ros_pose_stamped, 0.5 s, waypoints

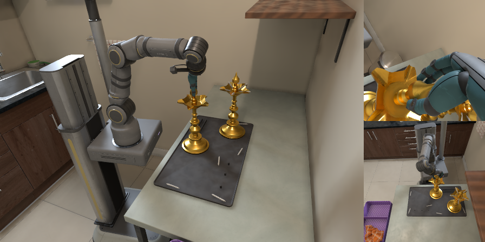R 393 -2 275, 1 0 -100, -18 98 -1, 31, tips 13 17 105, 20 61 105, 5 62 105. Base. Camera 543 -799 660, -21 81 -54, 98 21 -6
pose: {position: {x: 0.3927, y: -0.0016, z: 0.2754}, orientation: {x: -0.091, y: 0.996, z: -0.003, w: 0.003}}
gripper: {position: 0.0311}
thumb: {thumb_x: 0.0129, thumb_y: 0.0175, thumb_z: 0.1049}
index: {index_x: 0.0200, index_y: 0.0607, index_z: 0.1055}
middle: {middle_x: 0.0049, middle_y: 0.0616, middle_z: 0.1054}
base: {forward: 0.0000, left: 0.0000, turn_left: 0.000}

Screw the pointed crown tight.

pose: {position: {x: 0.3919, y: -0.0023, z: 0.2759}, orientation: {x: -0.129, y: 0.992, z: -0.001, w: 0.002}}
gripper: {position: 0.0299}
thumb: {thumb_x: 0.0129, thumb_y: 0.0195, thumb_z: 0.1049}
index: {index_x: 0.0200, index_y: 0.0592, index_z: 0.1055}
middle: {middle_x: 0.0049, middle_y: 0.0601, middle_z: 0.1054}
